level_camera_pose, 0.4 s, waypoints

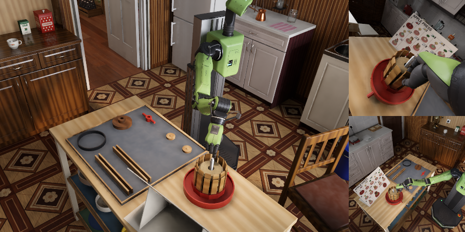R 211 943 999, 2 100 -8, -37 -7 -93, 0, tips 14 35 125, 16 55 125, 6 45 62, -10 43 56. Base. Camera 1093, 2 59 80, 100 -3 0
R553736500502600492463493407000t500500500i500500500m500500500r500500500 B500500500

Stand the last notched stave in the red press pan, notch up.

R553735500502600493463494407000t503513496i502489495m500500501
